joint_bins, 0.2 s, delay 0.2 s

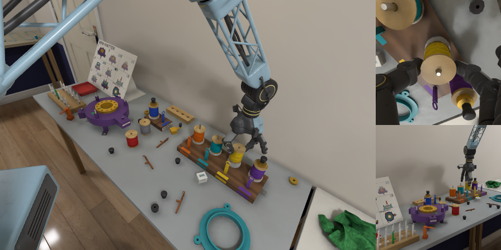R joints 56 51 -17 92 19 38 8, 340 -678 116, -1 -3 -100, 1 -100 3, 41, tips 0 -34 176, 30 96 176, 0 31 178, -30 101 174. Torso joints 578. Base. Camera -113 -321 645, 75 -22 -63, -22 -97 8

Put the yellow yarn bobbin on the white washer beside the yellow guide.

128 129 128 128 128 127 128 45 128 128 128 128 128 128 128 128 128 128 128 128 128 128 128 128
